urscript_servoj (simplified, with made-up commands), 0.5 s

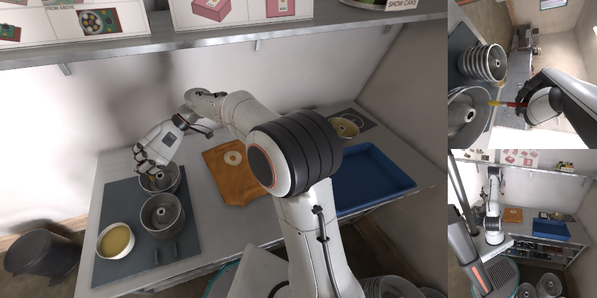R joints -53 32 86 -87 -104 36, 222 607 1112, -29 68 -67, -95 -30 10, 7, tips 21 52 176, 34 79 177, 8 79 179, -15 61 79, -31 60 72. Torso joints 583. Base. Head 26 50. Camera 10 193 1645, 58 28 -77, 44 -90 0
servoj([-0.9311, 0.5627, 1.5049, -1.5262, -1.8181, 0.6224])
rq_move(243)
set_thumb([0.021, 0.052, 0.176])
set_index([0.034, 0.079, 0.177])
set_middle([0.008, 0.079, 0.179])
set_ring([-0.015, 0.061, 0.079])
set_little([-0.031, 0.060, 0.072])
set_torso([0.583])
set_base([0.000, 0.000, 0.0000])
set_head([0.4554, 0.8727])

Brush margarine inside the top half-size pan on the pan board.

servoj([-0.9260, 0.5555, 1.5179, -1.5299, -1.8038, 0.6116])
rq_move(254)
set_thumb([0.024, 0.069, 0.170])
set_index([0.031, 0.068, 0.173])
set_middle([0.009, 0.073, 0.176])
set_ring([-0.014, 0.061, 0.079])
